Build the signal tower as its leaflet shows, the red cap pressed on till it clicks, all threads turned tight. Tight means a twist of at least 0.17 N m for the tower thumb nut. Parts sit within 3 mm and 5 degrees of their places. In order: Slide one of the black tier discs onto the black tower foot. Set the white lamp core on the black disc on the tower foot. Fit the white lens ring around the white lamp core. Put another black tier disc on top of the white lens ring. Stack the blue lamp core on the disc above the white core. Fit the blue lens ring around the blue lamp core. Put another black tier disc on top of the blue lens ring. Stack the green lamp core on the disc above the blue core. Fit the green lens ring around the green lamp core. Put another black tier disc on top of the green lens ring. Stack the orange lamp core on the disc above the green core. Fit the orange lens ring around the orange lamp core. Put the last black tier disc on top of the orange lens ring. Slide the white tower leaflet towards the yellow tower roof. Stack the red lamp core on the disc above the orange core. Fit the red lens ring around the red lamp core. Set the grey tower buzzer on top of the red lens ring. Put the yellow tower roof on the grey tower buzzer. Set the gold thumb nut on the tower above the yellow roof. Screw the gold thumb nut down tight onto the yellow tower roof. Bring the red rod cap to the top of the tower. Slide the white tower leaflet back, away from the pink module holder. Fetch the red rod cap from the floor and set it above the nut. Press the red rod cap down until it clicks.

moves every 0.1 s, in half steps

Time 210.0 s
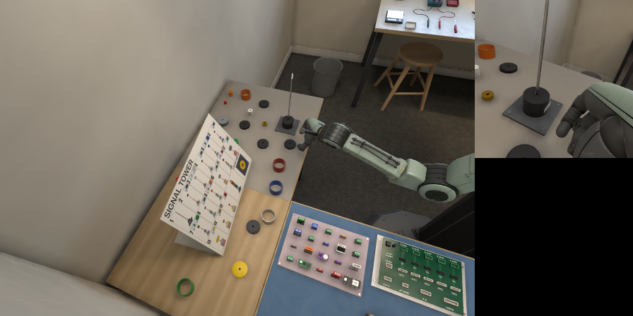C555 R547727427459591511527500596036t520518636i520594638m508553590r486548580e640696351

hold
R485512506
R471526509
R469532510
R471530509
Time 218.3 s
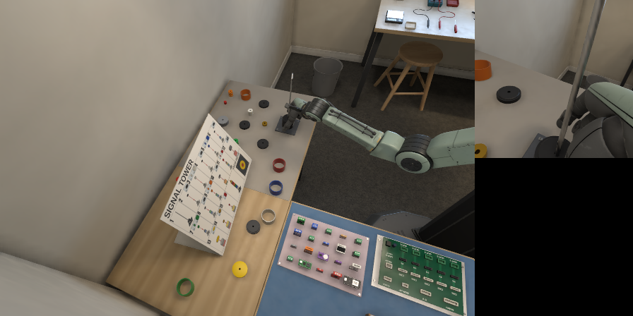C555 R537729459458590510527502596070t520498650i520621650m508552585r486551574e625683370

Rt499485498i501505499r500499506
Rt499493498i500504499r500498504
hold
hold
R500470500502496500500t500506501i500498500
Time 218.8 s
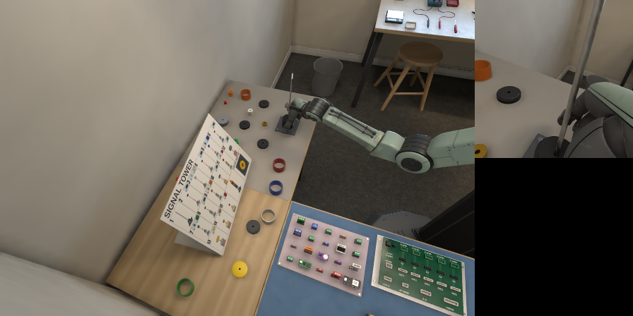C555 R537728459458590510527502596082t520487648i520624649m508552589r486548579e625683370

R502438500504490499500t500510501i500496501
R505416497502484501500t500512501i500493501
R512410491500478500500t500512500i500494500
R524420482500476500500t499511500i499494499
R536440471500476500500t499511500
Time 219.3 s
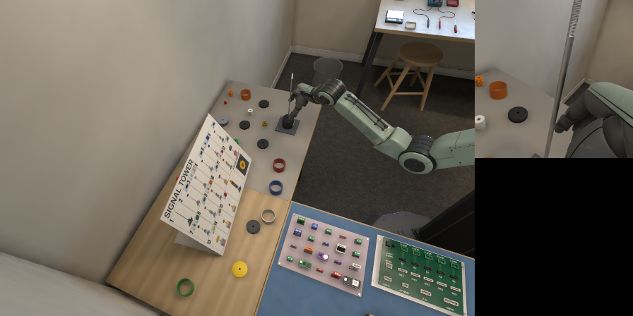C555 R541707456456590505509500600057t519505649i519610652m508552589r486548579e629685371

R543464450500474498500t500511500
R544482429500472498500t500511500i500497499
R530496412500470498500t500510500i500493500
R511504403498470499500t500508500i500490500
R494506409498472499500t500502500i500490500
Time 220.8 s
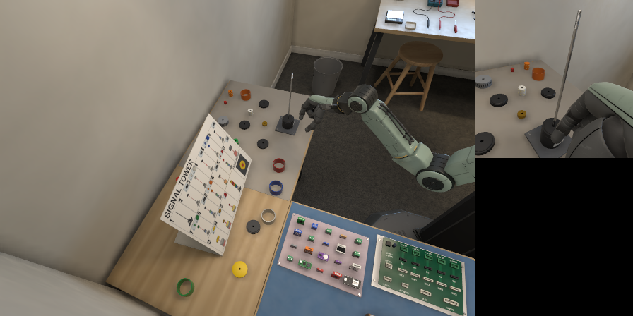C555 R551703432458590491479500598028t520524648i520589650m508552589r487548579e643695359

R501500502i500501500 B497500460
R501500502i500502500 B496500452
B496500445
R503500501 B496500441
Rr500500499 B496500438
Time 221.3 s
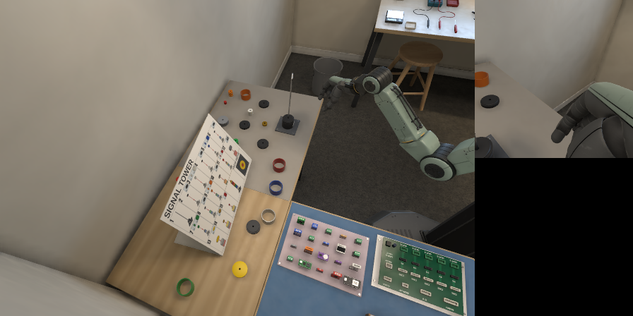C555 R576704459457590499499500600031t519522648i520591650m508552590r486548580e651695369

B496500437
R500498500 B496500438
B496500442
B496500446
R499500498 B497500452
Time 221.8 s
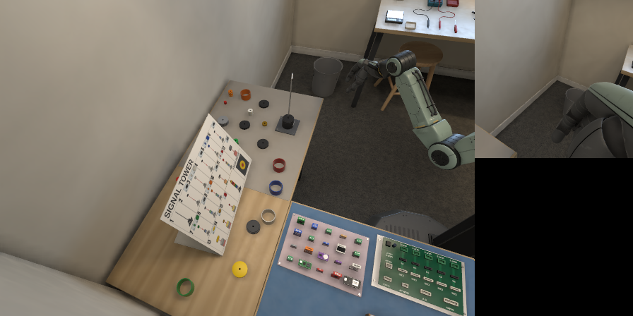C555 R608703483458590509521500598031t519522648i520591650m508552590r486548579e662695379

B497500460
B498500470
R499500499 B498500480
R497500497 B499500490
R496500499 B503500498
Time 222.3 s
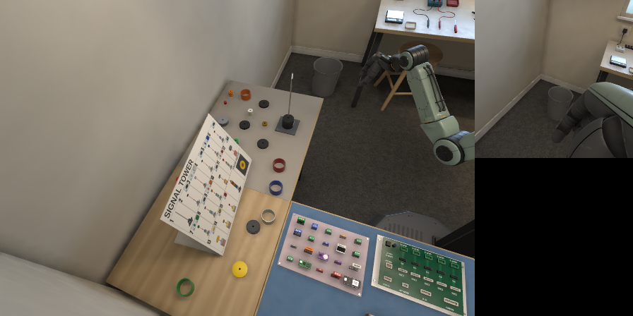C555 R622703489459590512529500596031t519522648i520591650m508552590r486548579e667695382

B511500502
B520500503
B529500504
B538500505
B545500506
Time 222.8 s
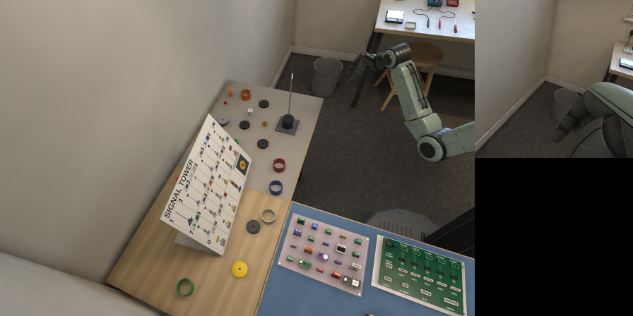C555 R606703494458590512528500596031t519522648i520591650m508552590r486548579e655695386

B551501506
B555501506
B558500504
B559500503
B560500506
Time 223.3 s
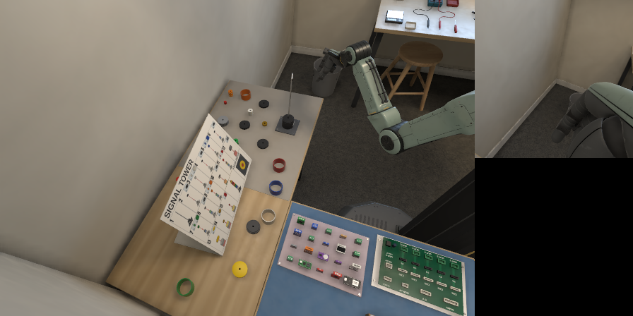C555 R574704504458590511526500596031t519522648i520591650m508552590r486548579e626695397

B558501506
B554501505
B549500503
B544500502
R504498499500500500500 B537500504
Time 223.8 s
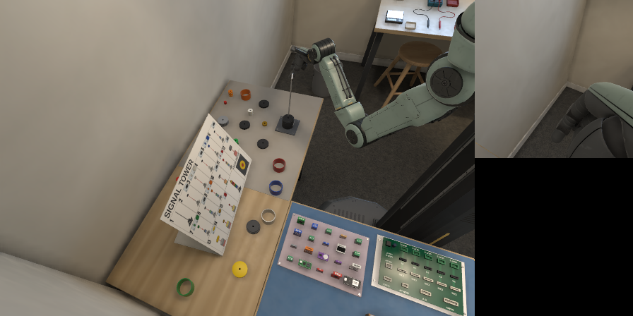C555 R545704512458590510525500597031t519522648i520591650m508552590r486548579e598695406

B528500504
B519500502
B509500501
hold
hold
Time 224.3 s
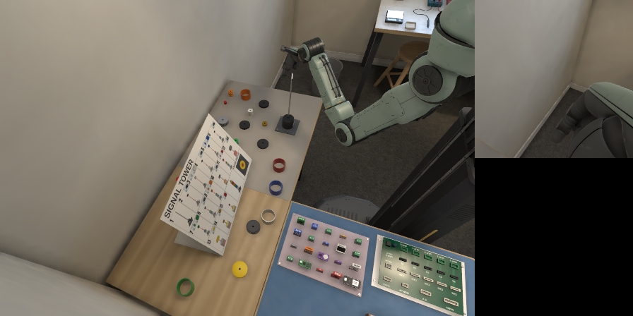C555 R538704513459590510524500597031t519522648i520591650m508552590r486548579e589695409

hold
hold
hold
E510497
E536491
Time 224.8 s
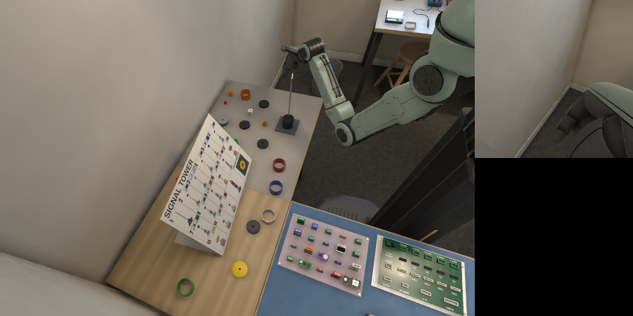C555 R538704514458590510524500597031t519522648i520591650m508552590r486548579e589695409

E568483
E592477
E597476
E580480
E549488
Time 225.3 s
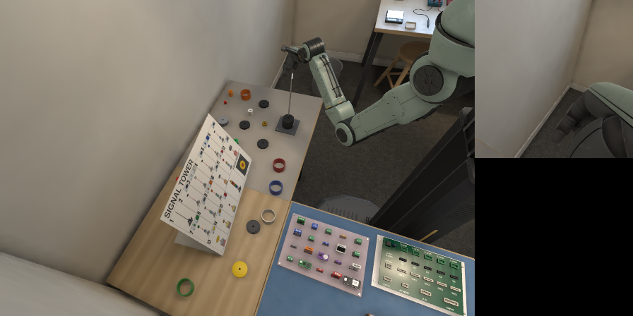C555 R538703513458590510524500597031t519522648i520591650m508552590r486548579e589695409

hold
hold
hold
hold
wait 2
R485484481500502500500
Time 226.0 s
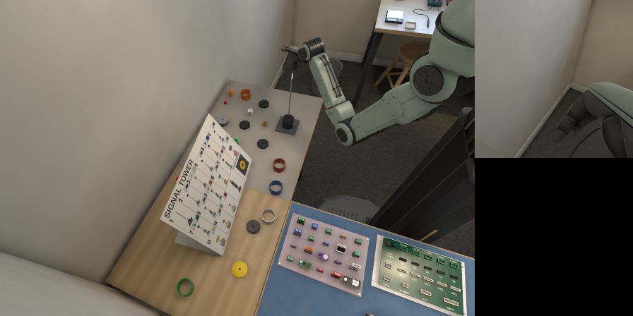C555 R538703514458590510524500597031t519522648i520591650m508552590r486548579e589695409

R468466460500504498500
R453456445500506498500
R439454438500508498500
R426466437500510498500
R418482439500510498500
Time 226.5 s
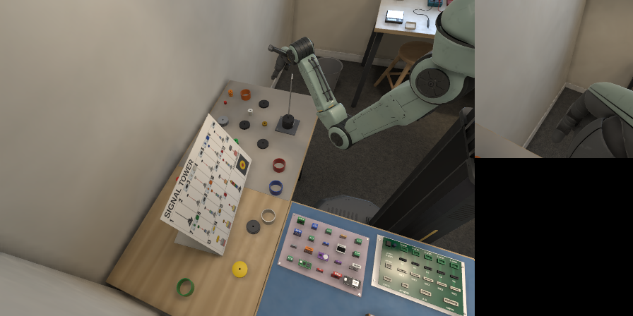C555 R524693499460591513531500595031t519522648i520591650m508552590r486548579e581695405

R422506444498510500500
R429532449498508500500
R443560449500500500500
R456578451500494502500
R471590455500490502500
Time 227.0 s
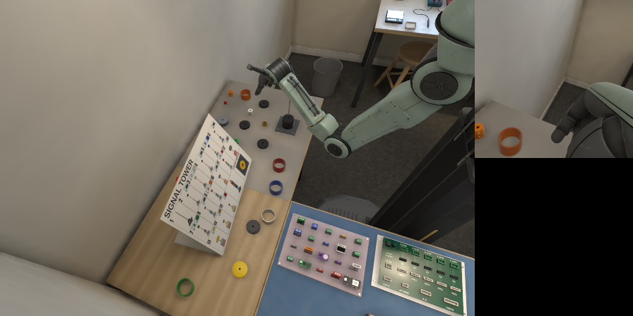C555 R507704485461591515534500594031t519522648i520591650m508552590r486548579e578697396

R481588461500488502500
R487578470500490502500
R490562482498494502500
R494534491
R498510498500498500500
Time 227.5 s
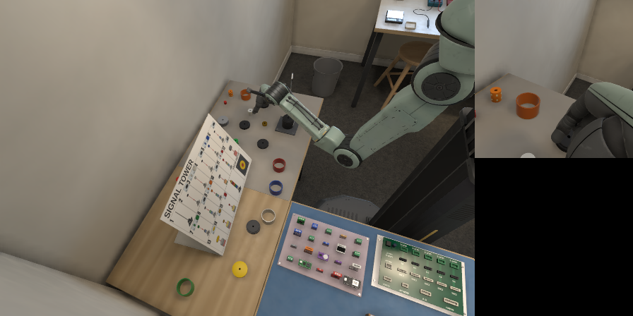C555 R503723478459591512528500596031t519522648i520591650m508552590r486548579e584700389

R500500500
hold
R500502500t500501500i500499500
R491514504t500504500i500495500
R483528508i500492500
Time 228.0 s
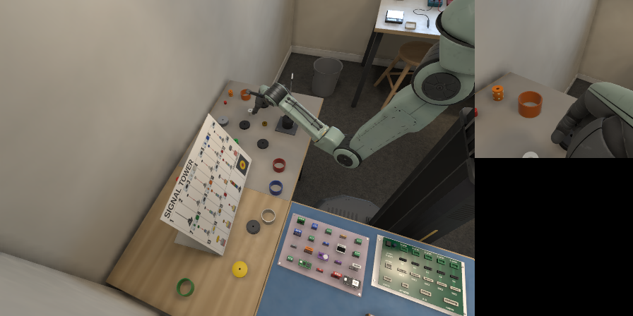C555 R501725478459591511527500596028t520524648i520589650m508552590r486548579e584700389

R479532509t500504500i500496500
R479530509t500503500i500496500
R483526508t500503500i500496500
R487522505t500503500
R490516502t500503500
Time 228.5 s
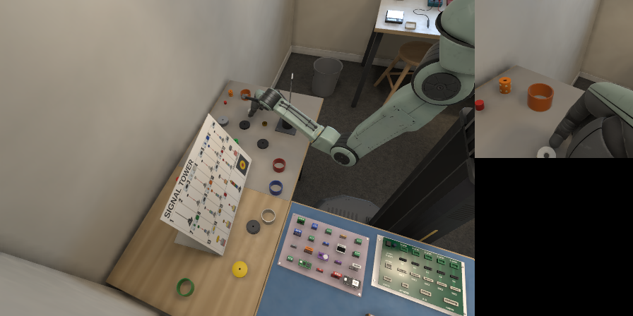C555 R497732480459591511527500596020t520528648i520582650m508552590r486548579e581699390

R492510502t500501500
R497506503t500505499i501494499m500500497r500500498
Rt500501500i500500501m500501500r500500501
Rt500502500i500498500m500501500r500500501
Rt500505499i500495499m500500499r500500499
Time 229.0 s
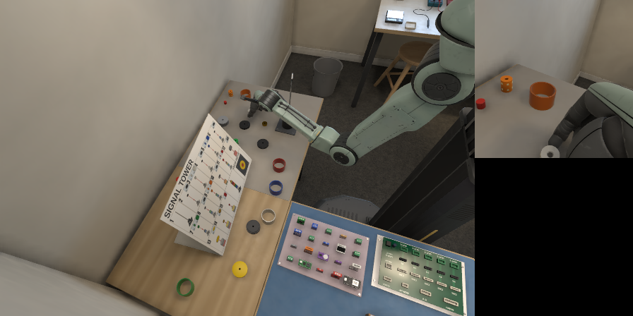C555 R496734481459591512527500596016t520531648i520580650m508553589r486548580e581699391

Rt500500501i500498500m500499501r501500500
R498500500t499502500i500496500r500500501
Rt499502501i500498501m500500502r500500501
Rt500504500i501496500
R500500498t500504500i500495500
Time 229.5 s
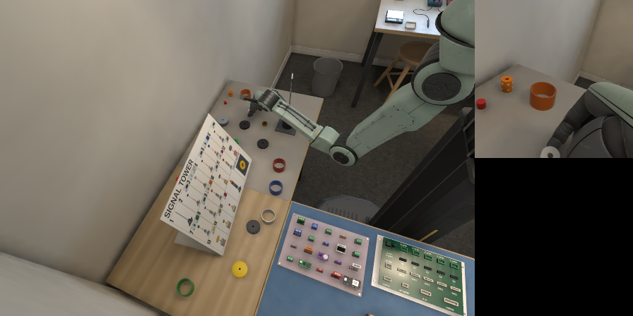C555 R496734481459591512527500596010t519535649i521575650m508552590r487548580e581699391

Rt500501500i500498500
Rt501505498i501494498m500500498r500500498
R500494500t501510498i501490497m500499496r500500496
R500484500t501512497i502489496
R500472500m500500496r500500496
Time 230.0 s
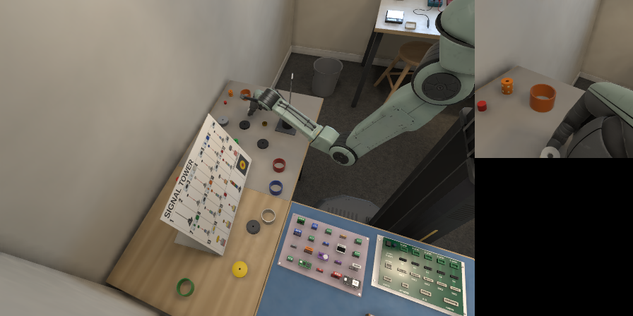C555 R496731481459591512527500596007t519536648i521573650m508552586r487548576e581699391

R500468500t502512497i502489497m500500496r500500497
R500480500m500500496r500500497
Rm500500496r500501497
hold
Rm500500496r500501497
R500498500
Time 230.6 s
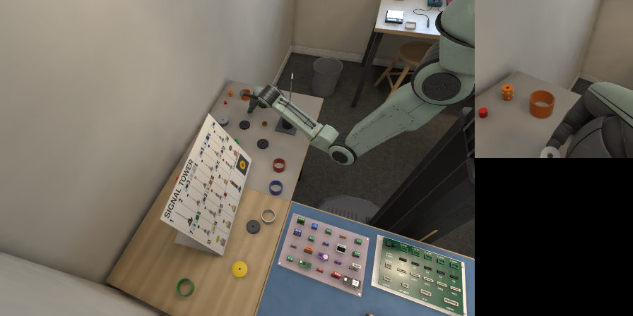C555 R496728481459591512527500596007t518536648i522573650m508552580r487550571e580699392

R500492500m500500496r500501497e500494500
R500482500e502482500
R502470500e502468500
R502458500m500502499r500501499e500460500
R500448500e498458502
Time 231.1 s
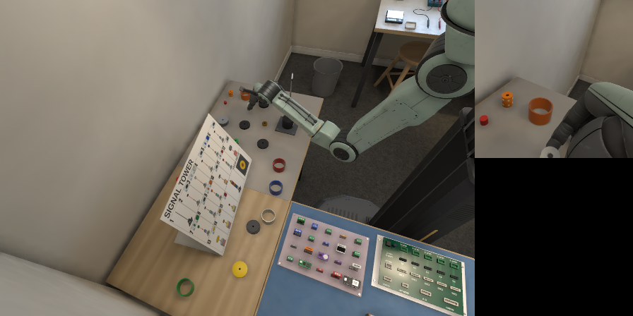C555 R496721481459591512527500596007t519536648i522573650m508553576r487551568e580692392

R500450500e498458502
R500456500e500458500
R500460500e500458500
R500460500t504511498e500458500
R500460500e500458500
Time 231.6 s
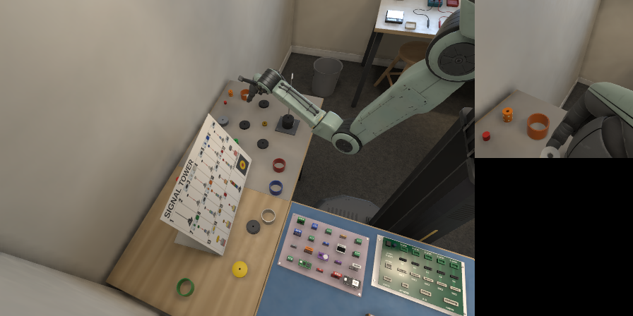C555 R496708481459591512527500596008t519536648i522573650m508554576r487551568e580681392

R500458500e500458500
R500458500e500458500
R500458500e500458500
R500458500e500460500
R500460500e500460500
